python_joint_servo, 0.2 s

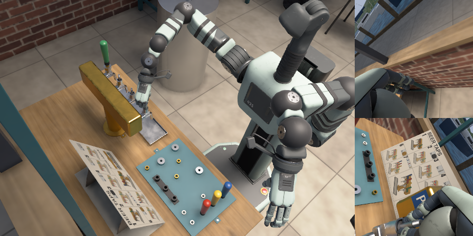R joints 153 69 33 113 47 -16 -80, 469 -309 254, 0 0 -100, 81 59 0, 2, tips 11 25 105, 15 41 105, 5 38 52, -9 36 47. L joints 166 4 16 71 73 -48 -13, 498 301 542, 1 0 -100, -66 -75 -1, 81, tips 13 10 103, 18 -89 104, 3 -89 105, -11 -90 102. Torso joints 691. Base. Camera 862 337 1237, -39 -43 -81, -80 60 7
right.servo_j([2.665, 1.201, 0.570, 1.970, 0.825, -0.277, -1.398])
right.gripper.move(0.002)
right.move_thumb(0.011, 0.025, 0.105)
right.move_index(0.015, 0.041, 0.105)
right.move_middle(0.005, 0.038, 0.052)
right.move_ring(-0.009, 0.036, 0.047)
left.servo_j([2.894, 0.071, 0.282, 1.244, 1.268, -0.834, -0.220])
left.gripper.move(0.081)
left.move_thumb(0.013, 0.010, 0.103)
left.move_index(0.018, -0.089, 0.104)
left.move_middle(0.003, -0.089, 0.105)
left.move_ring(-0.011, -0.090, 0.102)
torso.move(0.691)
base.move(0.000, 0.000, 0.000)

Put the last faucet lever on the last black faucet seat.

right.servo_j([2.667, 1.202, 0.570, 1.970, 0.827, -0.277, -1.399])
right.gripper.move(0.000)
right.move_thumb(0.012, 0.031, 0.104)
right.move_index(0.015, 0.037, 0.104)
right.move_ring(-0.009, 0.037, 0.047)
